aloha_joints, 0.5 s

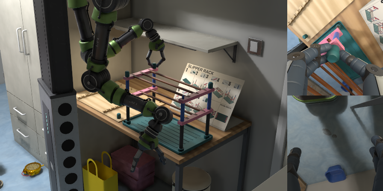R joints 53 -20 97 -31 -102 -52, 153 -407 79, 0 0 -100, 100 0 0, 126, tips 0 -75 146, 12 74 147, -12 74 147. L joints -3 3 117 17 -87 158, 497 168 314, -8 1 -100, 86 -50 -7, 11, tips 0 13 143, 12 -15 146, -12 -15 146. Torso joints 839. Base. Camera -502 -1652 1007, 42 82 -39, 89 -45 0
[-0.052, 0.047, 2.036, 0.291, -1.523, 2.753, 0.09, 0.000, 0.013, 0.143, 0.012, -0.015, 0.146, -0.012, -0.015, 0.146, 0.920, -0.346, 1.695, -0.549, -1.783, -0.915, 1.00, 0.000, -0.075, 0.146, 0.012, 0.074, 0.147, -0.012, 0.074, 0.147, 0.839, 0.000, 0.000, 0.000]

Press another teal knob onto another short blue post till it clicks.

[-0.052, 0.045, 2.032, 0.291, -1.517, 2.751, 0.24, 0.000, 0.024, 0.144, 0.012, -0.025, 0.146, -0.012, -0.025, 0.146, 0.920, -0.346, 1.694, -0.549, -1.783, -0.915, 1.00, 0.000, -0.075, 0.146, 0.012, 0.074, 0.147, -0.012, 0.074, 0.147, 0.839, 0.000, 0.000, 0.000]
